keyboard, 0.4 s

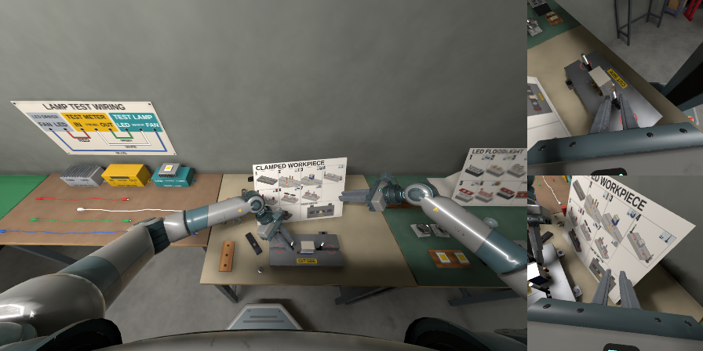R 346 628 440, -55 70 45, 64 0 77, 20. L 111 733 267, 57 74 -34, -52 0 -86, 20. Base. Head 0 48. Camera 793, 0 75 67, 100 0 0

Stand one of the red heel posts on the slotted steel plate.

L> a22 r34 w16 q2
